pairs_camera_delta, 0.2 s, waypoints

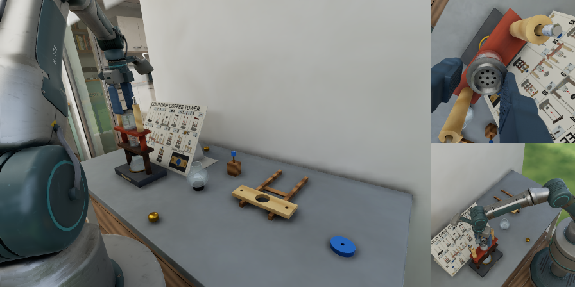R -338 -141 864, 11 90 42, 35 -43 83, 52. Base. Camera 423, -7 -94 -34

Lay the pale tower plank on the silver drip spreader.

position x=-1 y=-1 z=+0 | base forward=+0 left=+0 turn_left=+0.0
